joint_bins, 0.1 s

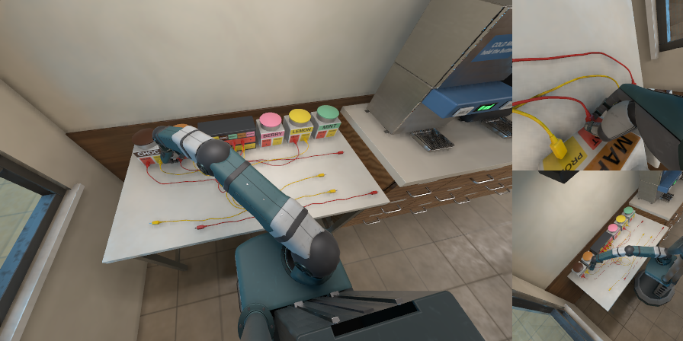R joints -39 65 51 41 -73, 648 433 37, 48 -35 -80, -13 88 -46, 1, tips 20 36 124, 18 59 126, 7 45 63. Torso joints 612. Base. Head -12 55. Camera 10 158 733, 56 -12 -82, -21 -98 0

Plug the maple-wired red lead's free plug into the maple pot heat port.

128 127 130 127 128 12 127 126 128 128 129 128 128 128 128 128 128 128 128 128 128
